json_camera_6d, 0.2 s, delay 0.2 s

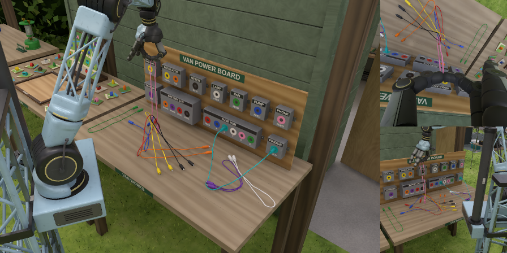R -178 -309 1503, -2 74 67, -91 -30 30, 0, tips 0 -11 159, 30 102 174, 0 7 162, -30 94 177. Base. Camera 985, 1 -84 -54
{"arm": {"position": [-0.178, -0.309, 1.503], "rotation": [-0.425, 0.600, -0.678, -0.905, -0.298, 0.304], "gripper": 0.000, "thumb": [0.000, -0.011, 0.159], "index": [0.030, 0.102, 0.174], "middle": [0.000, 0.007, 0.162], "ring": [-0.030, 0.094, 0.177]}, "base": [0.000, 0.000, 0.000]}

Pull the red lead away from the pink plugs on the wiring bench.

{"arm": {"position": [-0.178, -0.314, 1.500], "rotation": [-0.425, 0.598, -0.679, -0.905, -0.298, 0.304], "gripper": 0.000, "thumb": [0.000, 0.012, 0.141], "index": [0.030, 0.108, 0.170], "middle": [0.000, -0.029, 0.129], "ring": [-0.030, 0.094, 0.177]}, "base": [0.000, 0.000, 0.000]}
